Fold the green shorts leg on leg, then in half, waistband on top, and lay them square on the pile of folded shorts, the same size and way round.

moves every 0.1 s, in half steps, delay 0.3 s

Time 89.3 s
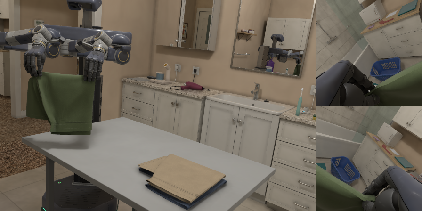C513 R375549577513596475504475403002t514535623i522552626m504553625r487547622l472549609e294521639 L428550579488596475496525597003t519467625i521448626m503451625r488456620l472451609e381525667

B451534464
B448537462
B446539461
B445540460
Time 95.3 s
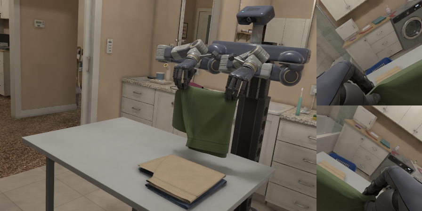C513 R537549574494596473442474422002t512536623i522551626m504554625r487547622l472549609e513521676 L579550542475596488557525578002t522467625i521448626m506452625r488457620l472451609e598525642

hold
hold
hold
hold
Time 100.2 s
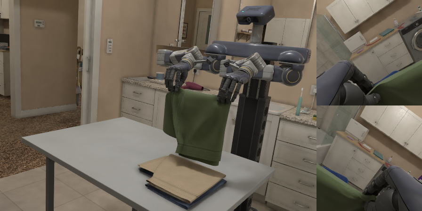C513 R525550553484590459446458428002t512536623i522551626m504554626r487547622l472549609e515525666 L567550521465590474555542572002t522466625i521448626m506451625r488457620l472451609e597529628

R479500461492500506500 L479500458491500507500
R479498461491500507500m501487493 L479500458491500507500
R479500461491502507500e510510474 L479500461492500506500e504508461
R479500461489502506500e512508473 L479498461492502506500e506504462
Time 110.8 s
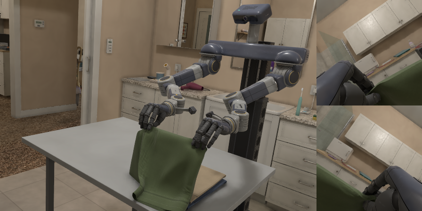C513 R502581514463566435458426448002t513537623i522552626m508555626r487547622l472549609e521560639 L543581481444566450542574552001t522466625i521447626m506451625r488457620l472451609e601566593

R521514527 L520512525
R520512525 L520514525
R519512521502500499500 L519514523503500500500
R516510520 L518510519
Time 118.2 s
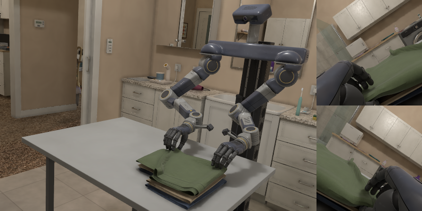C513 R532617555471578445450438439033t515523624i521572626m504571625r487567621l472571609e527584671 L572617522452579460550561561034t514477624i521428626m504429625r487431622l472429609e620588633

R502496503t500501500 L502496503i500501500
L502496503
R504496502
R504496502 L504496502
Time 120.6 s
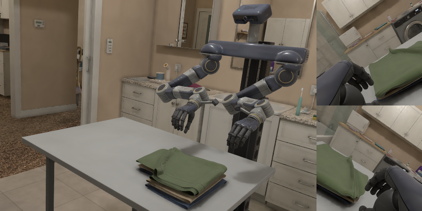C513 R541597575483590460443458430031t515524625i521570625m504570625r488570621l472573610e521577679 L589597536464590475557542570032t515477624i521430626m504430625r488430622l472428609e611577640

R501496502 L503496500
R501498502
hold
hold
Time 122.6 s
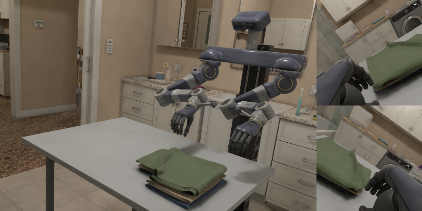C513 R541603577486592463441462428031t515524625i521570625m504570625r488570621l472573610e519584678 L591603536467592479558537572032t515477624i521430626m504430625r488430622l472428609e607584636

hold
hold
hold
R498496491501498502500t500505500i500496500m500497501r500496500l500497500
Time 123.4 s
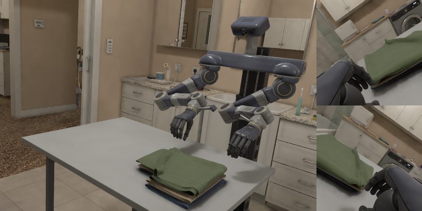C513 R540608576486592463442462428030t515525625i521569625m504569625r488569621l472572610e518589677 L590608536467592479558537572032t515477624i521430626m504430625r488430622l472428609e607589636

R491480453502496506500t500504500i500495500m500495500r500496500l500494500
R489480445499496506500t500505500i500495500m500494500r500496500l500494500e490472452
R489480438499494506500t499505500i500495500m500494500r500496500l500494500
R488482430501494507500t499505500i500495500m500494500r500496500l500494499
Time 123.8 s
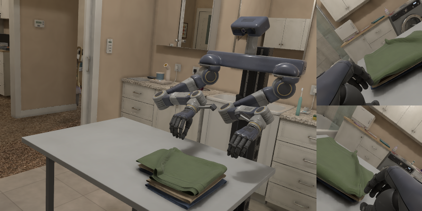C513 R538605569484592465444462426017t515531625i521563625m504562626r488564621l472565610e517586669 L590608536467592479558537572032t515477624i521430626m504430625r488430622l472428609e607589636

R488484428503494507500t500505500i500495500m500494500r500496500l500494499
R489488425502494506500t500505500i500495500m500495500r500496500l500495500e505470442
R488494420499494506500t500505500i500495500r500495500e509472444
R490500413498494504500t501511496i500495498m500497498r500494500e515478442
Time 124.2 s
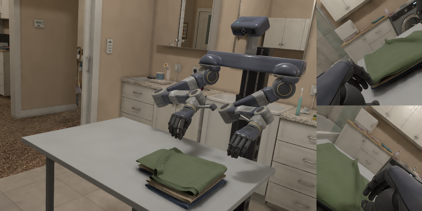C513 R535601555482592465449461424004t515537625i521557625m504555626r488559621l472558609e515580658 L590608536467592479558537572032t515477624i521430626m504430625r488430622l472428609e607589636

R489504406497492502500t503524489i499487494m501493496r500496500e521480440
R489506399497492502500t503526487i499486493e529480433
R490508395497492502500t502518493i499489496m500495498e536478430
R492510397496490501500t501507497i499495498m500498499e542478431
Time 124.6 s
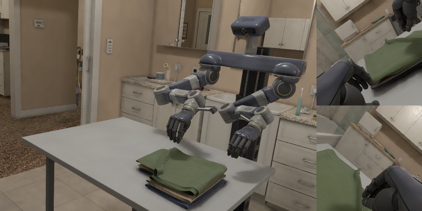C513 R532600537480592465454460421000t515542625i521553626m504550626r488553622l472553609e517574645 L590608536467592479558537572032t515477624i521430626m504430625r488430622l472428609e607589636

R492512404496490501500t500499500i498499500m499500500
R494514418497492502500
R496514431497492502500
R497514448
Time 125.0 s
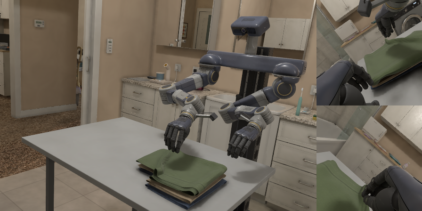C513 R530602514482591463460458418000t515546623i523553626m504550625r488551621l472553609e524569630 L590608536467592479558537572032t515477624i521430626m504430625r488430622l472428609e607588636

R497514464m501499500
R498514471
R499514473
R500516477
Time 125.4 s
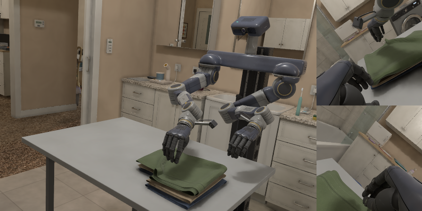C513 R528604499483590461465457417000t515544624i521554626m503550625r488551621l472553609e535566618 L590608536467592479558537572032t515477624i521430626m504430625r488430622l472428609e607588636

R501516482
R500516487
R501514492t500503499
R500512497
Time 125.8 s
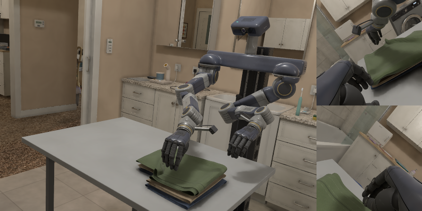C513 R528608491483590460465457417000t515543624i521553626m504550625r488551621l472553609e544564612 L590608536467592479558537572032t515477624i521430626m504430625r488430622l472428609e607588636

R502508499i500497499
R501506502
R501506504
R497506505
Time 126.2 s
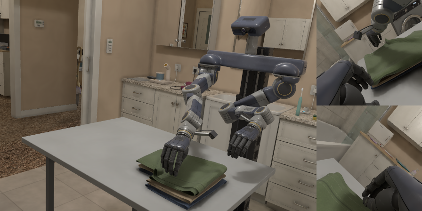C513 R528612489483590460465457417000t515543624i521553626m504550625r488551621l472553609e552564608 L591608536467592479558537572032t515477624i521430626m504430625r488430622l472428609e607588636

R491506507
R486504511
R482502517
R482498519
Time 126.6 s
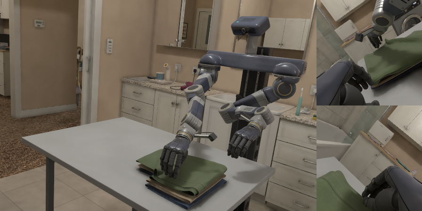C513 R527614488483590460465457417000t515543624i522553626m504550625r488551621l472553609e555564607 L591608536467592479558537572032t515477624i521430626m504430625r488430622l472428609e607588636

R482500522
R482500519i499497499r500498500l500499500
R482498519t502518493i498490495m500495497r500496500l500496500
R482498519500498500500t504531484i498482491m501491495
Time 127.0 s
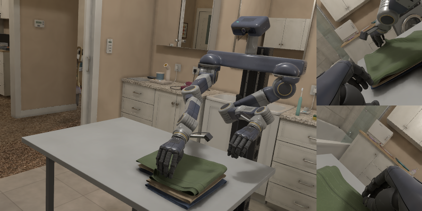C513 R523615490482590460465457417000t515543624i522553626m504550625r488551621l472553609e550566609 L591608536467592479558537572032t515477624i521430626m504430625r488430622l472428609e607588636

R482502519t506538478i498478489m501489494
R484502518m501489494e477502513
R484500518t506533479e479500512
R484500515t506532479
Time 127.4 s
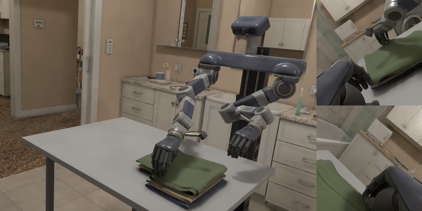C513 R519615494483590460465457417000t514546623i520553625m504549625r488548622l472550610e543567614 L591608536467592479558537572032t515477624i521430626m504430625r488430622l472428609e607588636

R487502516i497476488
R488504514
R492504512
R495506509t507529481
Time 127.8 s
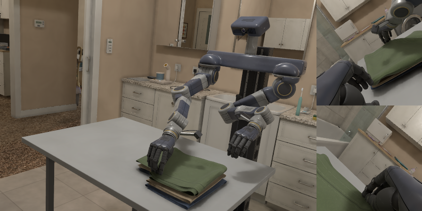C513 R515616497483590460465457417000t514552621i522553626m502547624r488547621l472549609e538568617 L590608536467592479558537572032t515477624i521430626m504430625r488430622l472428609e607589636

R498506507
R501506504
R502506503
hold
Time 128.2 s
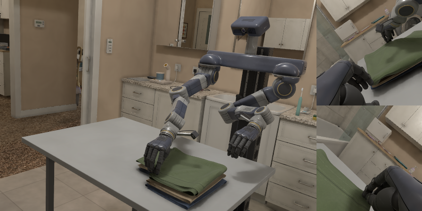C513 R512617499483590460465457417000t514553621i522553626m502547624r488547621l472549609e536569619 L590608536467592479558537572032t515477624i521430626m504430625r488430622l472428609e607589636

hold
R502492503
R502486503
R502476503
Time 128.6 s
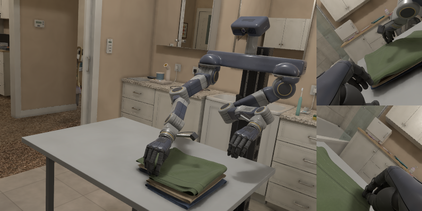C513 R512618499483590460465457417000t514553621i522553626m502547624r488547621l472549609e537570619 L590608536467592479558537572032t515477624i521430626m504430625r488430622l472428609e607589636

R504468505
R505458509
R505450516
R510446528e463488527
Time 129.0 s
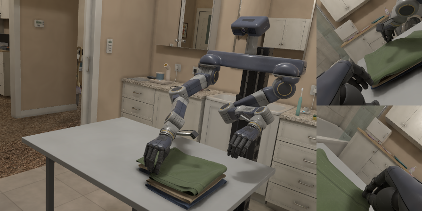C513 R512616499483590460465457417000t514553620i522553626m502547624r488547621l472549609e536569619 L590608536467592479558537572032t515477624i521430626m504430625r488430622l472428609e607589636

R513450536e461490534
R511470527e476494522
R506490511500500500500t503508497i498488496m502499499r500504500l501504500
Rt502504498i499491497m502500499
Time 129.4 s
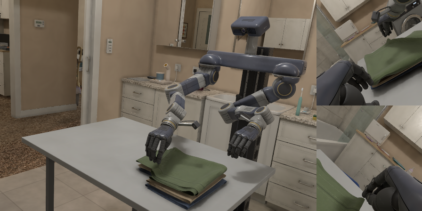C513 R513606502483590460465456417000t514553620i522553626m502547624r488547621l472549609e529567624 L590608536467592479558537572032t515477624i521430626m504430625r488430622l472428609e607589636

Rt501499499i500493498m501501500
Rt500498499i500494498
Rt499496500i499496499m500502501
R502496503t499495501i499497500r500501500l499501500 Lt500504500i500495500m500495500r500495500l501495500
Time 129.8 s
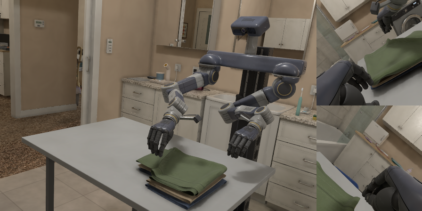C513 R514602506483590460465456417000t515551622i522555627m504548624r488550621l473552609e526566627 L590608536467592479558537572032t515477624i521430626m504430625r488430622l472428609e607589636

R503494510t498482504i501510502m499516505r499513504l497511502 L504496502t500513500i500487500m500487500r500488500l501486500
R504488517500502500500t498459505i501533502m498537506r498534505l496535500 L508492504499500498500t500521500i500480499m500481500r500480500l500481499
R506486526502504499500t497446501i501548498m497554501r499545501l500546494 L509490505t500525500i500476500m500478501r500480501l500479496
R506482533502504499500t500457497i500538496m501541497r501536498l502533493 L511488507t500523499i500479499m500476500r500476499l500484494
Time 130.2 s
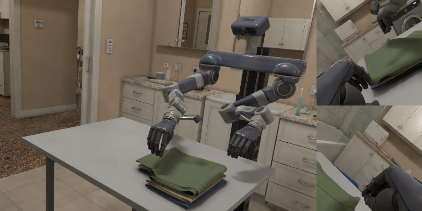C513 R514602506483590460465456417000t515548621i523555627m504547624r488551621l473553609e526566627 L590608536467592479558537572033t515477624i521429626m504429625r488428622l472427609e607589636

R508478542502504499500t501474495i498523494m502522496r502519497l502514495 L515486509502500499500t500516498
R507476551504506499500t501489498m502508498r501512497l501508496 L517484509i500493498l499493496
R509476557504506499500t501496499e475498536 L516482508500500497500i500496499l499495497
R509476559504506499500m500502499e474496538 L518482506r500499500
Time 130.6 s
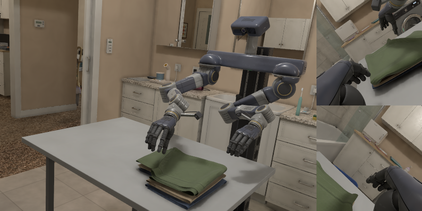C513 R515599511483590461463457418085t513497625i524596627m502598628r486595625l471597606e523567631 L592607537468592479558537572087t515505624i521402626m504403626r488403623l473403606e607589636

R509476562503506498500t501501500e477500539 L519482508
R508478565503506498500t501502501i499504499e478500540 L517482509499498498500
R510480567504506499500 L516482508500498497500
R509480569503506500500 L516480508500500497500
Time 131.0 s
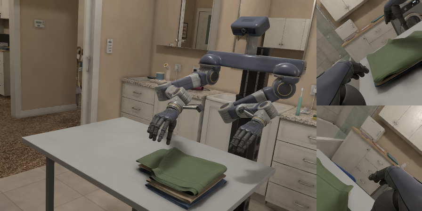C513 R516594523482591464459459418096t514486622i522602625m504606626r487606622l472604603e517567639 L596603539469593479559536572096t515512623i521394624m504394625r488394621l472399604e606588635

R509482569503506498500 L518480506500500497500
R508486571503506498500 L518482506
R510488574503504498500e486502550 L517482505
R510488577503502498500e487500554 L517480505500500497500
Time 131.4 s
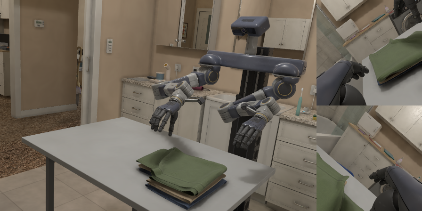C513 R518590537481592466455461420096t515488623i521605624m504606625r487607622l472604602e513569649 L599599540471593479559535573096t515512623i521394624m504394625r488393621l472399604e605587634

R510488579503502498500e488502558 L517480505
R509490582503502498500 L517482505
R509488585503502495500 L517480505500498497500e488488484
R509488588 L517480505
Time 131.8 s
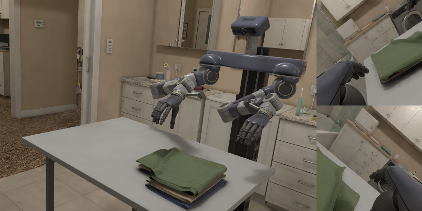C513 R519587551481593468452463421096t515488623i521606624m504606625r487607622l472604602e510570660 L602596541472594479559534573096t515512623i521394624m504394625r488393621l472399604e604586631

R510490589502502496500 L517480505
R508492591502502496500e508504578 L518480503
R508494591503502498500e511500581 L517480502500500497500
R509494588503502498500e518504580 L515482503
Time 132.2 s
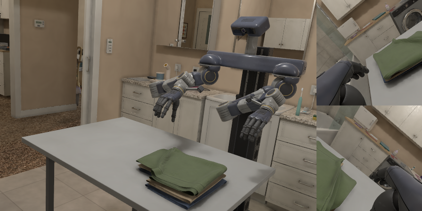C513 R521585572483594469449465421096t515488623i521606624m504606625r487607622l472604602e509572675 L605591542474594479559533573096t515512623i521394624m504394625r488393621l472399604e602585628

R510496579502502496500 L512484503
R508496568502502496500 L511486501
R507498553 L511490501502500499500
R504498540 L508492501
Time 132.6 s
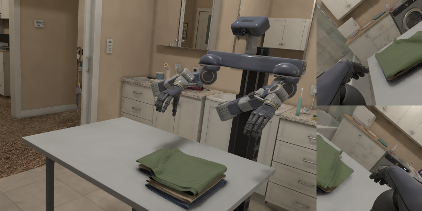C513 R523583592485594470447467422096t515488623i521606624m504606625r487607622l472604602e512574693 L609587543476595479560532574096t515512623i521394624m504394625r488393621l472398604e600583624

R505498522502500499500
R503498507
hold
hold
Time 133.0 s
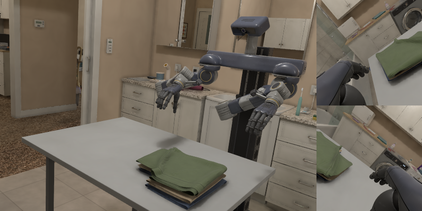C513 R524583604486595471446468422096t515488623i521606624m504606625r487607622l472604602e518576706 L610584543477595479560531574096t515512623i521394624m504394625r488393621l472398604e598582620

hold
hold
hold
hold
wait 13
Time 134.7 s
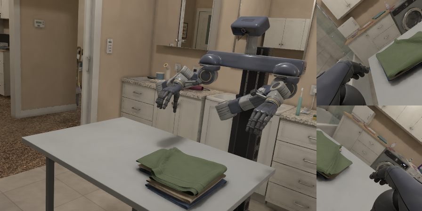C513 R524583605487595472446469422096t515488623i521606624m504606625r487607622l472604602e518576707 L610584543477595479560531574096t515512623i521394624m504394625r488393621l472397603e598582620

hold
hold
hold
hold
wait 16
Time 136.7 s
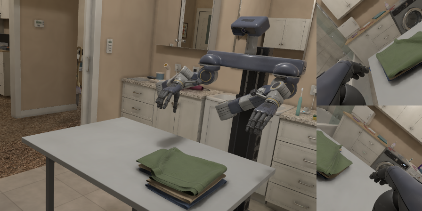C513 R524583605487595472446469422096t515488623i521606624m504606625r487607622l472604602e518576707 L610584543477595479560531574096t515512623i521394624m504394625r488393621l472397603e598582620

hold
hold
hold
hold
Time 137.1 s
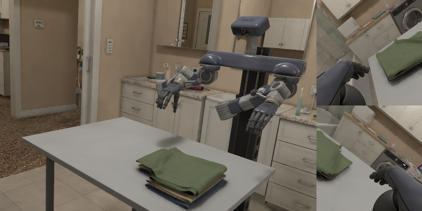C513 R524583605487595472446469422096t515488623i521606624m504606625r487607622l472604602e518576707 L610584543477595479560531574096t515512623i521394624m504394625r488393621l472397603e598582620

hold
hold
hold
hold
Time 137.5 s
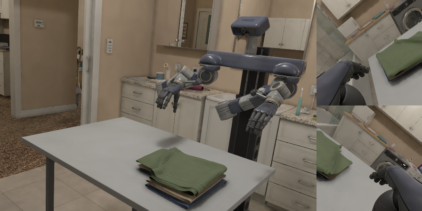C513 R524583605487595472446469422096t515488623i521606624m504606625r487607622l472604602e518576707 L610584543477595479560531574096t515512623i521394624m504394625r488393621l472397603e598582620

done
